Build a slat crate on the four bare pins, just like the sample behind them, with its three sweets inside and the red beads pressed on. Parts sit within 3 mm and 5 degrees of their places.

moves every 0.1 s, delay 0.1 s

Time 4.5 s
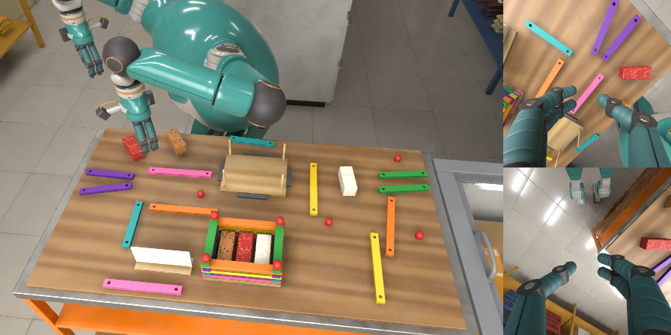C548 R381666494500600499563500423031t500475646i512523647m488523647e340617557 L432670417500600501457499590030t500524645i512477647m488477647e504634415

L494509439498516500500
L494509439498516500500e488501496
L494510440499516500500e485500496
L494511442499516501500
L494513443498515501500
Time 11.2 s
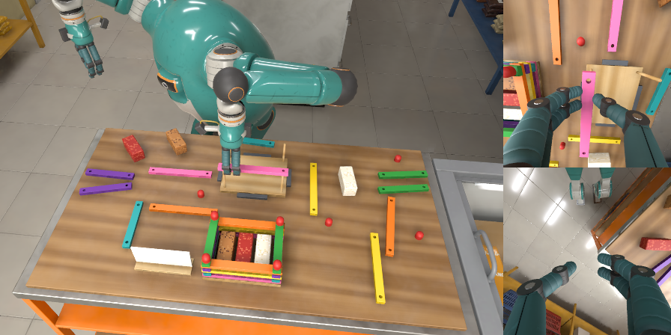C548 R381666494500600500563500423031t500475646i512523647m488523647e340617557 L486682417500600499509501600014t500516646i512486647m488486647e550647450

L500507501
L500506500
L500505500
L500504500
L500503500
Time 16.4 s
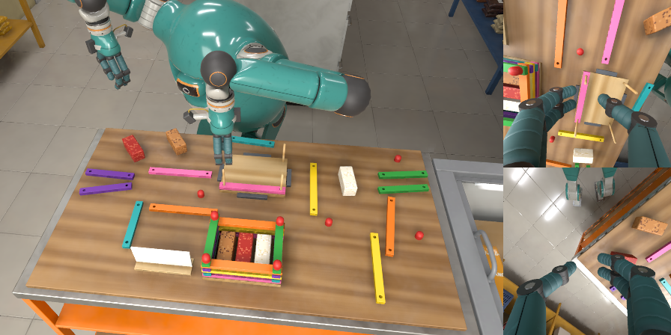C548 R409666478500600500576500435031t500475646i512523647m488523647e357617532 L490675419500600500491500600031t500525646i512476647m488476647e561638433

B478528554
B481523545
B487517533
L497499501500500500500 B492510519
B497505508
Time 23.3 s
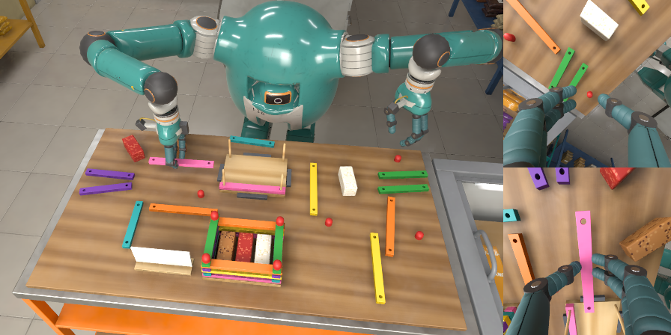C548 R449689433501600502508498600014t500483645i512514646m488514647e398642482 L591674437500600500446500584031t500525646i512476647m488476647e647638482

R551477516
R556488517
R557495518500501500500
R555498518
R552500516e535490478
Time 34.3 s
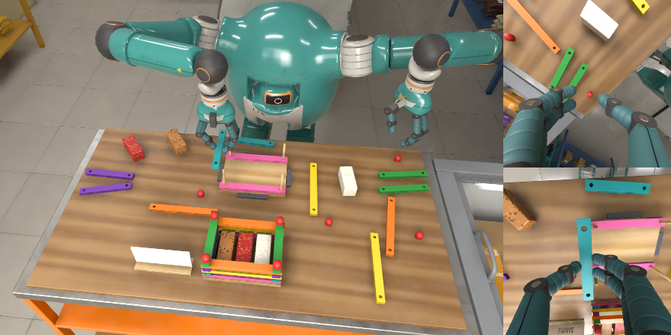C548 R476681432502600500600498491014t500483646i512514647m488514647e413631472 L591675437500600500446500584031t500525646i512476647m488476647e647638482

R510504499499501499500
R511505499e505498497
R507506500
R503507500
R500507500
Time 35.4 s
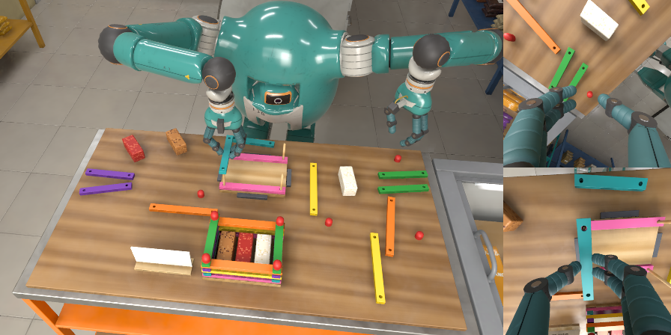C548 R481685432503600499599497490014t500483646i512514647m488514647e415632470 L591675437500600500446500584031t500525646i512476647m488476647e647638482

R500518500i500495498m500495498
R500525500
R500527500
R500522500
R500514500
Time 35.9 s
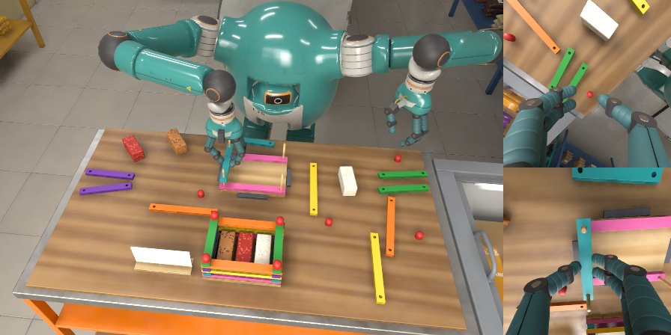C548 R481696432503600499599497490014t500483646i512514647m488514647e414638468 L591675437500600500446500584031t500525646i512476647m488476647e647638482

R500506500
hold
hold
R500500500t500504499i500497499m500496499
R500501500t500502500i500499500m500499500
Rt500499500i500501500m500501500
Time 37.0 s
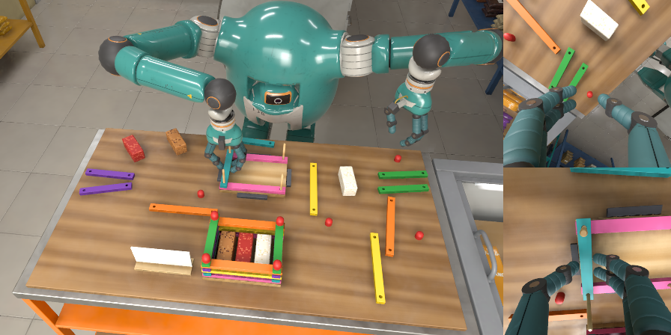C548 R481699431503600499599497490022t500479646i512518647m488519647e414639468 L591675437500600500446500584031t500525646i512476647m488476647e647638482

hold
hold
R497494501 L494499502
R492488502e496490507 L486498504500501500500
R478483506 L470500508500503500500
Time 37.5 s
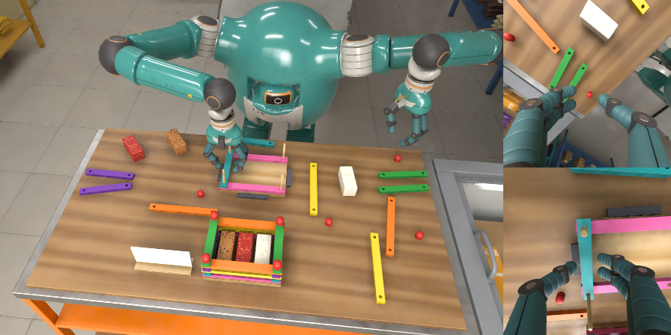C548 R480697432503600499599497490030t500476646i512523647m488523647e413637469 L589674438500600500446500584031t500525646i512476647m488476647e647638480

R463481510 L456505512500506500500
R453479513 L446508515500510500500
R449478514501500501500 L442508515499514500500
R448479515 L442509516499516500500e463486455
R449479514501500502500 L443509516500516500500e457486456
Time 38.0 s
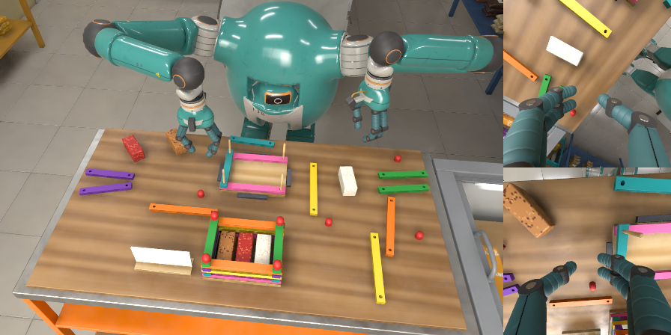C548 R458686438502600499599498490030t500476646i512523647m488523647e397635487 L563677444500600499462501592031t500525646i512476647m488476647e633632459

R449479514 L443509516500517500500e450488457
R451480513 L442510516500517501500e445491460
R454482513500500501500 L443509515500517501500e441493465
R458484512 L444510515500516501500e439493472
R469489508 L446512515500516501500
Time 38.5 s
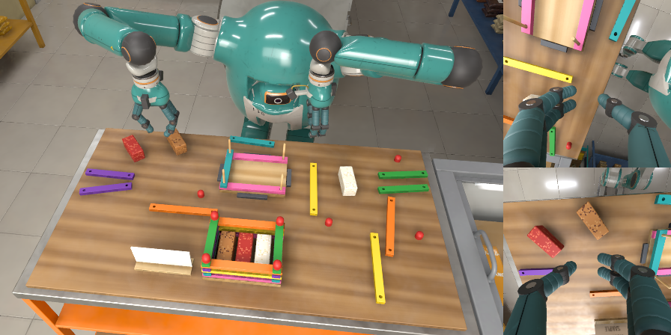C548 R431676445501600500600499490030t500476646i512523647m488523647e388634506 L532683453501600499492501600031t500525646i512476647m488476647e602627438

R480494505 L447513515499515501500
R490498502 L450516514499513500500
L453518513500511500500e445505492
L458522511500508501500
L465525509500504501500
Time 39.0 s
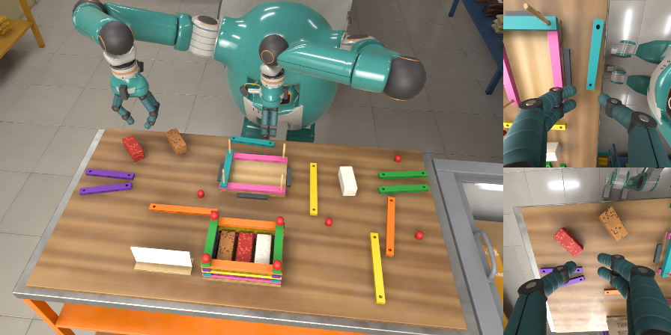C548 R423673447500600500600500490030t500476646i512523647m488523647e386635509 L505691461500600498516502599031t500525646i512476647m488476647e571629431

L478524506
R501500500 L491519502
L498510500
hold
hold
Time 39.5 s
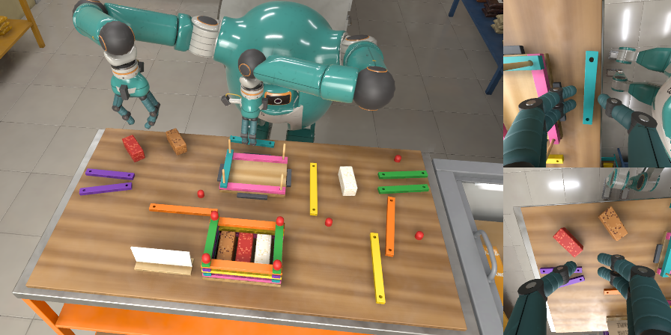C548 R424673447500600500600500490030t500476646i512523647m488523647e386635509 L497701463500600498518502598031t500525646i512476647m488476647e564634430

hold
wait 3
L500506502t500494500i500505500m500506500
L500511503
L500511502t500494500i500505500
L500509500t500494500i500505500m500506500
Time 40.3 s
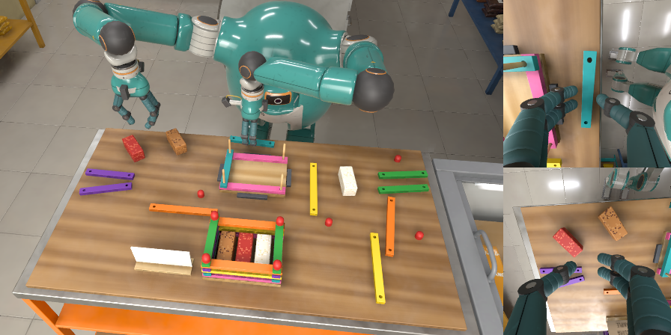C548 R424673447500600500600500490030t500476646i512523647m488523647e386635509 L497704464500600498518502598022t500520646i512480647m488481647e563636429

L500506500t500494500i500505500m500506500
Lt500494500i500505500m500506500
Lt500499500i500506500m500501500
Lt500496499i500503499m500503499
Lt500493497i500504498m500506498
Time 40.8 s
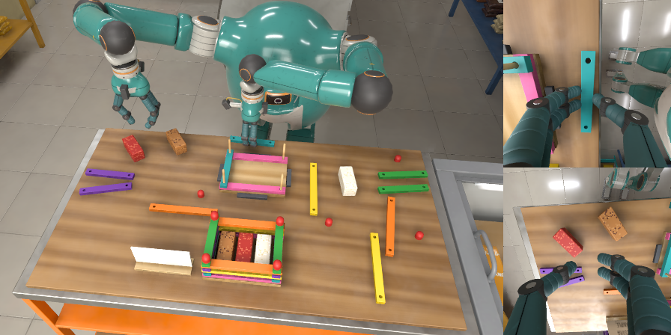C548 R424673447500600500600500490030t500476646i512523647m488523647e386635509 L497705464500600498518502598015t500517646i512484648m488484648e563636429

Lm500505498
Lt500492497i500505498m500506498
hold
hold
Rt500493500i500507500m500507500 L500494499
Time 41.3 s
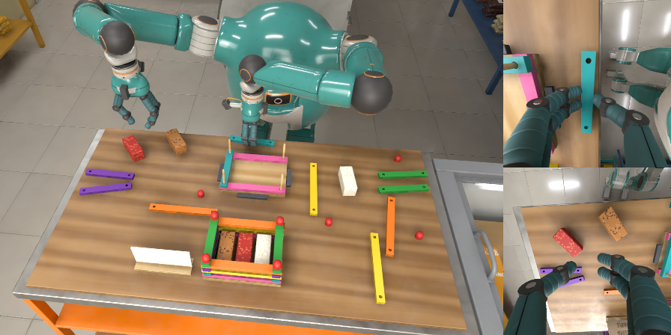C548 R424673447500600500600500490030t500476646i512523647m488523647e386635509 L497705464500600498518502598014t500516646i512485647m488485647e563636429

Rt500484500i500516500m500516500 L500484498e503487504
Rt500477500i500523500m500523500 L503468495499497500500
Rt500476499i500524499m500524499 L507456491499491500500
Ri500517499m500517499 L510460487500480500500
R500500500 L512470484501470501500
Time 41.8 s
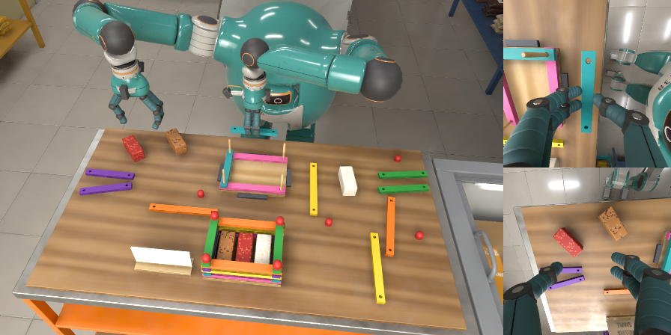C548 R424673447500600500600500490083t500449646i512549647m488549647e387634509 L499689460500600497503503600014t500516646i512485647m488485647e569627432

Ri500504500 L514480481500466501500e521485507
L514486479500465500500e521486507
L515491478500464500500
L516494477500464500500
L517497477500465500500
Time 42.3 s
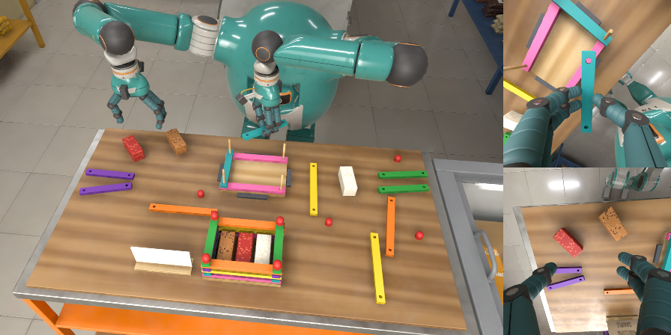C548 R424673447500600500600500490089t500446645i512553647m488552646e386634509 L507681449501600498441502581014t500516646i512485647m488485647e581622435

L516499477500465500500
L516499477500465500500e518496505
L517500477500465500500
L518500475500467500500
L518501474500470500500
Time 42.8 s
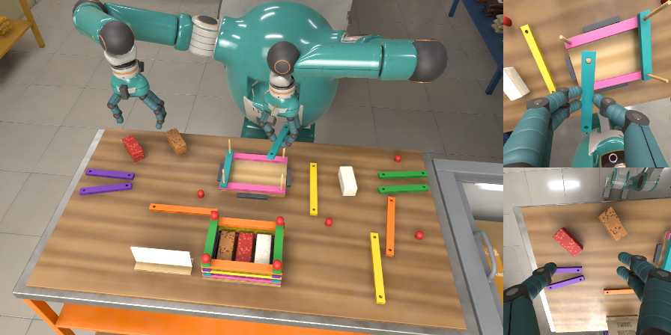C548 R424673447500600500600500490089t500446645i512553647m488552646e386634509 L517681436502600500404502528014t500516646i512485647m488485647e591621437

L515501478499480500500
L511502484499491500500
L506501492
hold
L500500500
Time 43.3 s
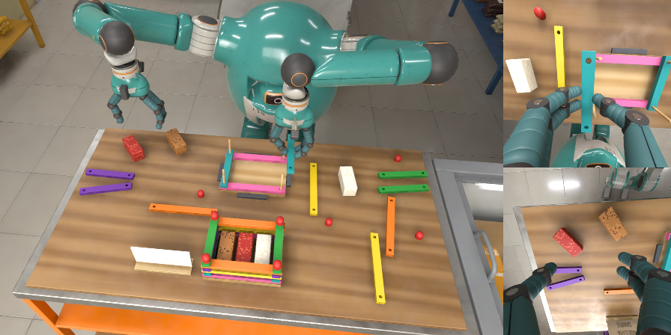C548 R424673447500600500600500490089t500446645i512553647m488552646e386634509 L522682429502600499400502510014t500516646i512485647m488485647e596622438

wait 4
L497501500501500500500
L494502500501500499500
L490504500501501499500
L489506499501502499500
L493508499e491500498
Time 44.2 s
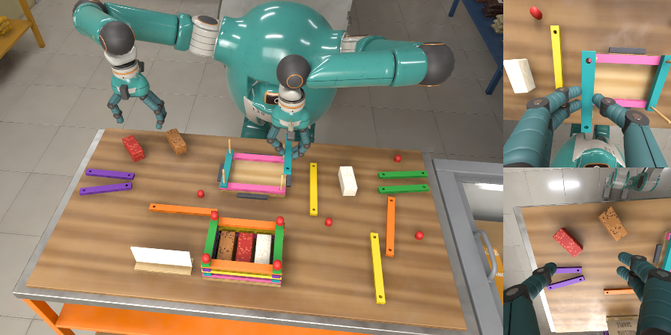C548 R424673447500600500600500490089t500446645i512553647m488552646e386634509 L519683429503600501401503511014t500516646i512485647m488485647e591623436

L498508500
L500506501
L500505500
hold
hold
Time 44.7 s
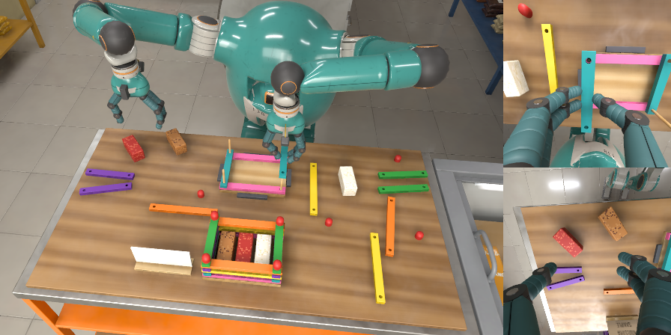C548 R424673447500600500600500490089t500446645i512553647m488552646e386635509 L518686428504600501401503512014t500516646i512485647m488485647e590623436

L500500500
hold
L500502500
L500509500
L500517500
L500524500
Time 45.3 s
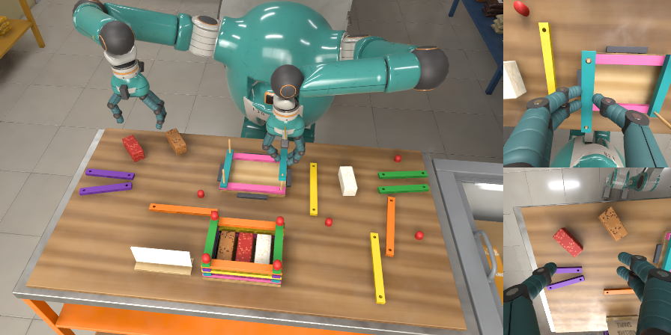C548 R424673447500600500600500490089t500446645i512553647m488552646e386635509 L518690428504600501401503512014t500516646i512485647m488485647e590625435

L500527500
L500522500
L500514500
L500506500
hold
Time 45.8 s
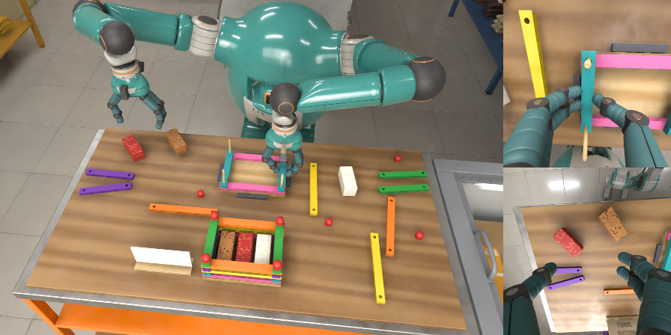C548 R424673447500600500600500490089t500446645i512553647m488552646e386635509 L518700429504600501401503512014t500516646i512485647m488485647e590630433

hold
Lt500495498i500504499m500504498
L500501500t500498500i500501500m500502500
Lt500501500i500499500m500499500
Lt500502500i500498500m500498500
Lt500503500i500496500m500497500
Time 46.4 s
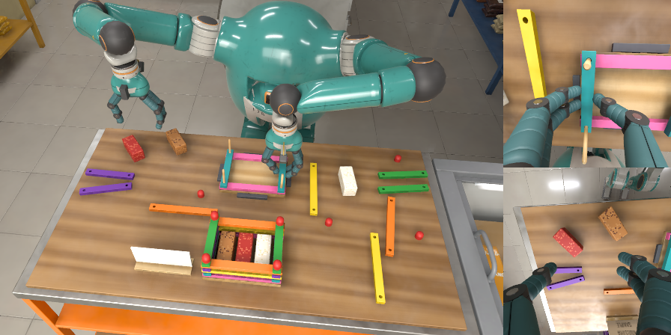C548 R424673447500600500600500490089t500446645i512553647m488552646e386635509 L518700429503600501401503512017t500518646i512483647m488484647e590630433

Lt500504500i500495500m500496500
Lt500507500i500494500m500493500
hold
Lm500496499
Lt500501499
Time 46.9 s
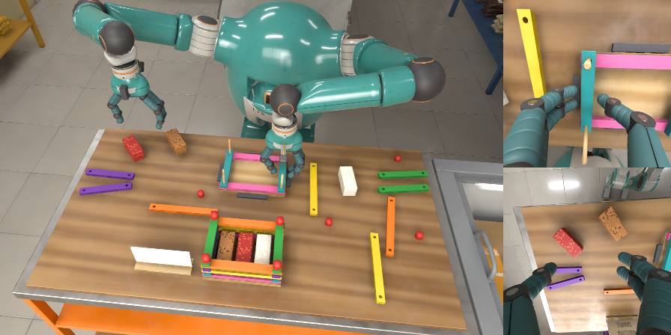C548 R424673447500600500600500490089t500446645i512553647m488552646e386635509 L518700429503600501401503512030t500525646i512477647m488477647e590630433

L500498500t500502500i500497500m500497500
L502492500t500510500i500489500m500489500
L505485499500502500500t500519500i500481500m500481500
L516480498500510500500t500525500i500475500m500475500e517491508
L527479497500519500500t500521500i500479500m500479500
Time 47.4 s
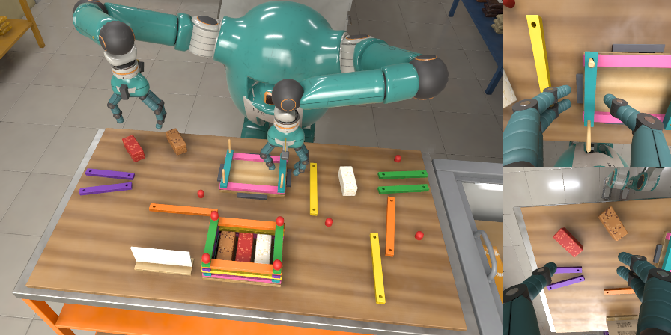C548 R423673447500600500600500490089t500446645i512553647m488552646e386634509 L521694428504600501402503518063t500541646i512461647m488461647e594627435

L532484496500527501500i500486499
L531492496500533500500t500506499
L529496496500535500500
L529498497500535500500e528506512
L530499497500534500500e528505514
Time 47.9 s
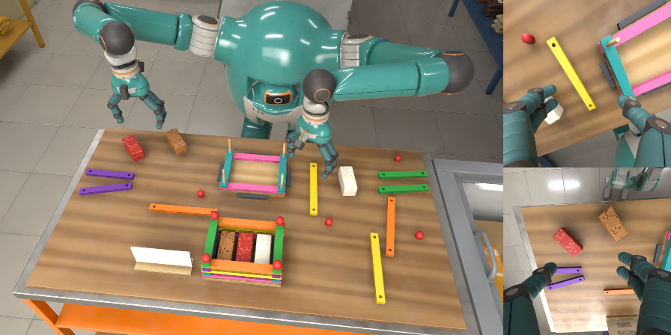C548 R424673447500600500600500490089t500446645i512553647m488552646e386634509 L537690426502600499428502569090t500554645i512447647m488448647e610630441

L529500496501535500500e528506514
L529501496501535500500
L530502496501534500500
L533505496501532500500
L533508496501527500500
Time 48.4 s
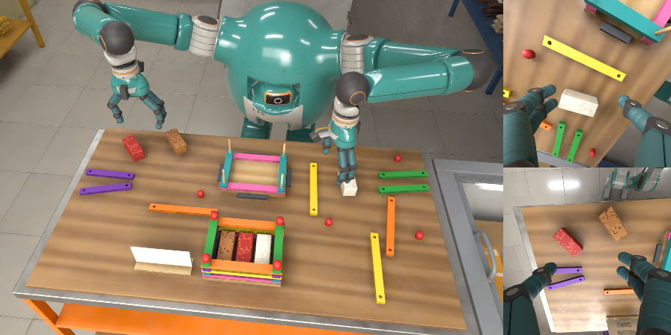C548 R424673447500600500600500490089t500446645i512553647m488552646e386634509 L554690424500600500483500599090t500554645i512447647m488448647e625634449

L524512497500517500500
L513513498
L504509499500501499500
hold
L500500500
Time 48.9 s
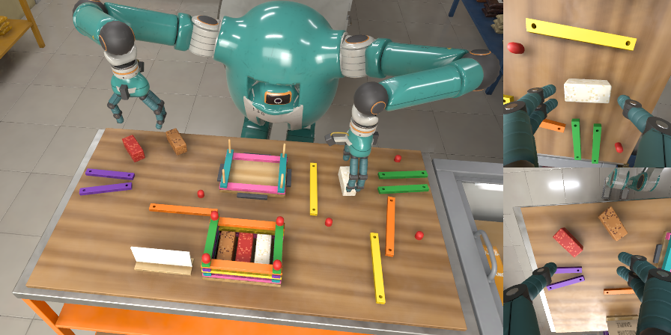C548 R424673447500600500600500490089t500446645i512553647m488552646e386634509 L561695423500600500498500600090t500554645i512447647m488448647e630637453

hold
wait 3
L500507500t500490500i500505500m500504500
L500513501
L500514501t500493500i500505500m500504500
L500512500t500499500i500505500m500504500
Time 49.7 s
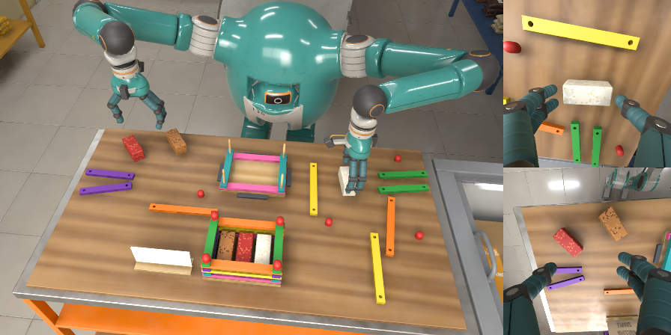C548 R424673447500600500600500490089t500446645i512553647m488552646e386634509 L561699424500600500498500600079t500546645i512450647m488451647e630638453

L500507500t500506500i500505500m500504500
Li500505500m500504500
Li500499500m500505500
Li500499500m500505500
Li500498500m500505500
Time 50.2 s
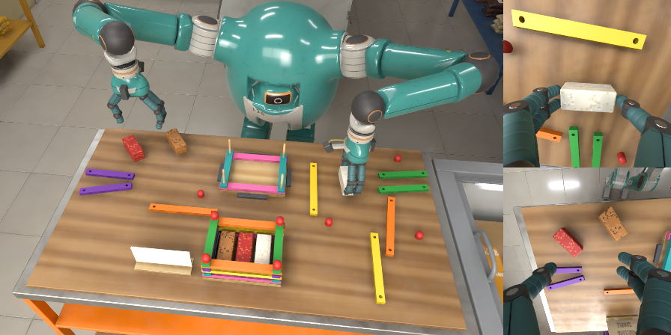C548 R424673447500600500600500490089t500446645i512553647m488552646e386634509 L561701424500600500498500600079t500552645i512454647m488455647e630639453

Lt500495500i500502500m500501500
Lt500492500i500505500m500502500
Lt500491500i500506500m500503500
Li500506500m500505499
Lt500493500m500507499
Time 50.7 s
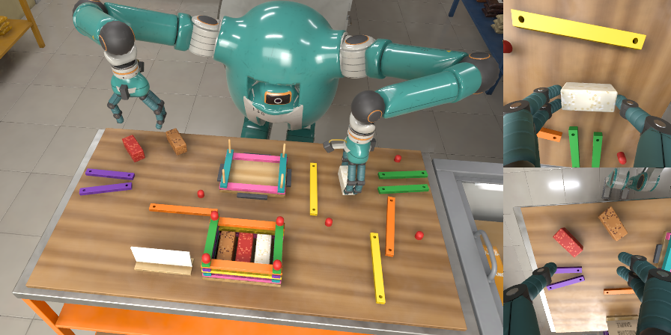C548 R424673447500600500600500490089t500446645i512553647m488552646e386634509 L561701424500600500498500600074t500548645i512456647m488457647e630639453

Li500505500
hold
hold
L499492500
L495482501
L481471503500501500500e486486492
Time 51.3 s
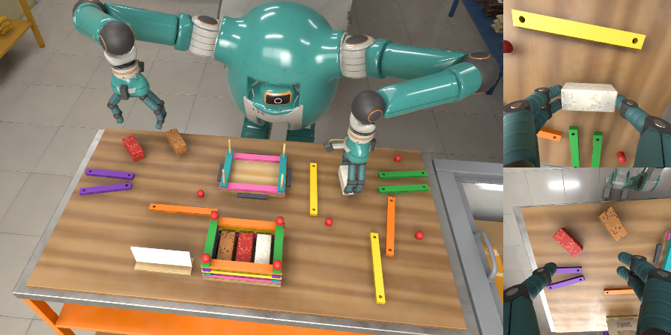C548 R424673447500600500600500490089t500446645i512553647m488552646e386634509 L561699424500600500498500600074t500548645i512457647m488457646e630638452

L465465504500502500500
L451469505500503500500
L442478506500504500500
L439484507500505500500e446487473
L439488508500505500500e444487478
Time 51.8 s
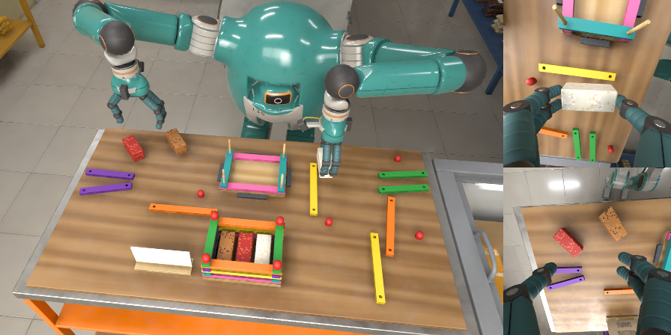C548 R424673447500600500600500490089t500446645i512553647m488552646e387634509 L537684426500600500503500600074t500548645i512457647m488457646e608630439

L441492508500504501500e446491483
L447497507500504501500e450494488
L462503504
L478507502
L491507501
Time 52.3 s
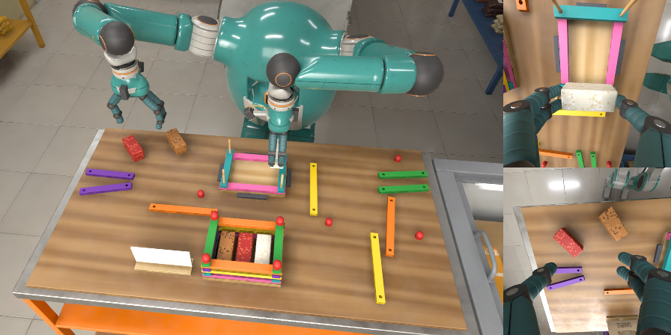C548 R423673447500600500600500490089t500446645i512553647m488552646e386634509 L511682429500600500509500600074t500548645i512457647m488457646e585627433

hold
hold
hold
hold
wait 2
L499505499500500501500
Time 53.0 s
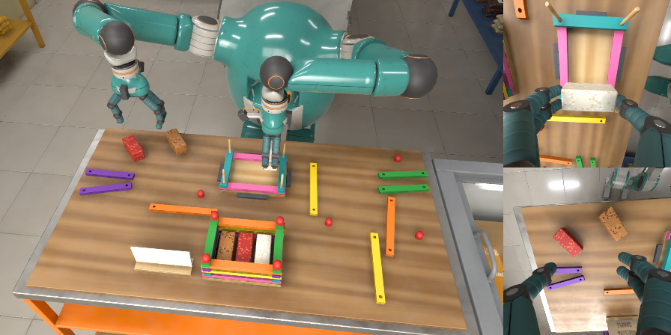C548 R424673447500600500600500490089t500446645i512553647m488552646e386634509 L509684429500600500509500600074t500548645i512457647m488457646e585628433

L499512499501500501500
L500519499501500501500
L500524499
L500524499
L499521500
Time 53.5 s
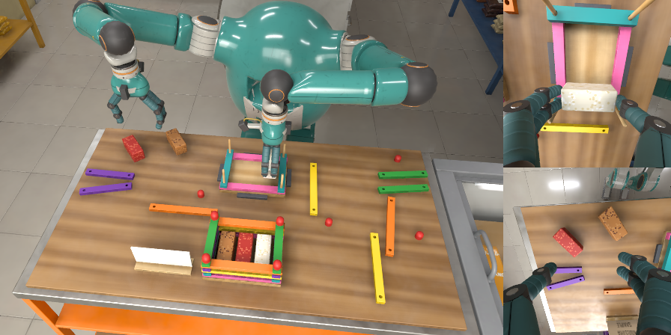C548 R424673447500600500600500490089t500446645i512553647m488552646e386634509 L509694429498600501509499600074t500548645i512457647m488457646e586633431

L499514501
L500508500
hold
L500501500
L500500500
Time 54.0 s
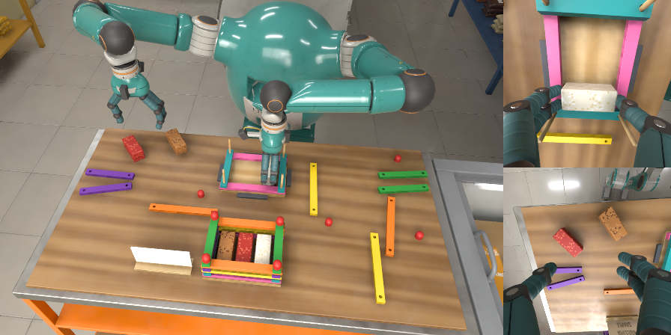C548 R424673447500600500600500490089t500446645i512553647m488552646e386634509 L509698429498600501509499600074t500549645i512457647m488457646e585635430

hold
Lt500495500i500503500m500505500
L500500500t500498500i500501500m500502500
L500501500t500501500i500499500m500499500
Lt500502500i500498500m500498500
Lt500503500i500496500m500496500
Lt500504500i500495500m500495500
Lt500506500i500492500m500491500
Lt500503500m500493500
